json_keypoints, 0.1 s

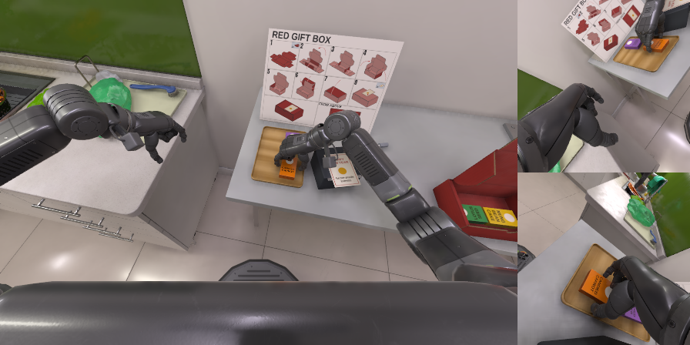R 440 -100 885, 0 0 -100, 22 98 0, 40, tips 15 9 124, 15 84 125, 6 44 74, -10 40 66, -21 39 60. L 410 235 1014, 0 0 -100, -82 57 0, 47, tips 15 -5 125, 15 -89 125, 6 -44 74, -10 -40 66, -22 -39 59. Base. Head 0 58. Camera 61 1 1455, 53 0 -85, 0 -100 0
{"right": {"points": [439.7, -100.2, 1004.7, 433.4, -129.4, 884.8, 446.6, -71.1, 884.7], "thumb": [15.0, 9.2, 124.1], "index": [15.0, 84.1, 125.3], "middle": [6.0, 43.9, 74.2], "ring": [-9.6, 40.2, 66.0], "little": [-21.1, 38.7, 59.8]}, "left": {"points": [409.7, 235.3, 1134.1, 382.5, 254.5, 1014.1, 437.3, 216.1, 1014.2], "thumb": [15.0, -4.6, 124.7], "index": [15.0, -89.4, 125.3], "middle": [6.2, -43.7, 74.1], "ring": [-9.9, -40.0, 66.1], "little": [-21.7, -39.1, 59.4]}, "base": [0.0, 0.0, 0.000], "head": [0.000, 1.013]}

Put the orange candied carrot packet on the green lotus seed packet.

{"right": {"points": [439.9, -100.2, 1004.9, 435.1, -122.6, 884.9, 445.1, -78.1, 884.9], "thumb": [14.9, 17.0, 124.1], "index": [15.0, 76.3, 125.3], "ring": [-9.7, 40.4, 65.7], "little": [-20.9, 38.6, 59.8]}, "left": {"points": [409.7, 235.3, 1134.1, 382.5, 254.4, 1014.1, 437.2, 216.1, 1014.2], "thumb": [15.1, -5.5, 124.7], "index": [15.0, -89.6, 125.2], "middle": [6.2, -43.8, 73.9], "ring": [-10.0, -40.0, 66.3], "little": [-20.7, -38.6, 59.5]}, "base": [0.0, -0.1, 0.000]}
